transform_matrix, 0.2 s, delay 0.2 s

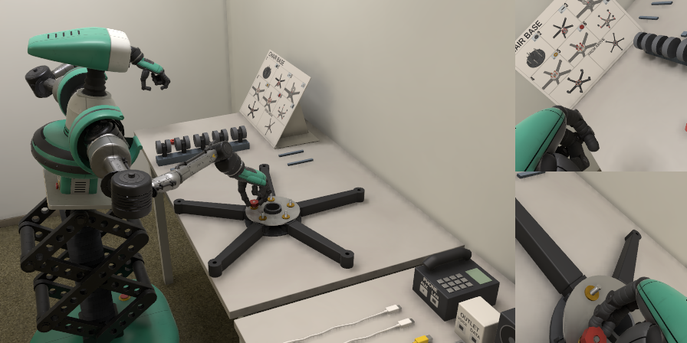R 467 -313 64, 1 1 -100, 100 1 1, 21, tips 15 29 124, 24 65 126, 6 64 125, -10 42 56, -22 41 51. L 356 462 183, 1 1 -100, -97 26 -1, 21, tips 17 -22 107, 17 -72 108, 7 -44 75, -9 -40 66, -22 -39 60. Base. Camera -54 -1736 954, 31 83 -46, 93 -37 -3
right matrix: -0.010 1.000 0.012 0.467 1.000 0.010 0.007 -0.313 0.007 0.012 -1.000 0.064; gripper: 0.021; thumb: 0.015 0.029 0.124; index: 0.024 0.065 0.126; middle: 0.006 0.064 0.125; ring: -0.010 0.042 0.056; little: -0.022 0.041 0.051
left matrix: -0.256 -0.966 0.014 0.356 -0.966 0.257 0.010 0.462 -0.013 -0.011 -1.000 0.183; gripper: 0.021; thumb: 0.017 -0.022 0.107; index: 0.017 -0.072 0.108; middle: 0.007 -0.044 0.075; ring: -0.009 -0.040 0.066; little: -0.022 -0.039 0.060
base: 0.000 0.000 0.000

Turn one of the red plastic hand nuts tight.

right matrix: 0.766 0.642 0.018 0.469 0.642 -0.766 0.008 -0.312 0.019 0.006 -1.000 0.066; gripper: 0.006; thumb: 0.018 0.054 0.115; index: 0.022 0.052 0.121; middle: 0.005 0.055 0.121; little: -0.021 0.042 0.051
left matrix: -0.256 -0.966 0.014 0.356 -0.967 0.256 0.009 0.462 -0.012 -0.011 -1.000 0.182; thumb: 0.016 -0.022 0.107; index: 0.017 -0.071 0.108; middle: 0.006 -0.044 0.075; ring: -0.010 -0.040 0.065; little: -0.021 -0.039 0.059
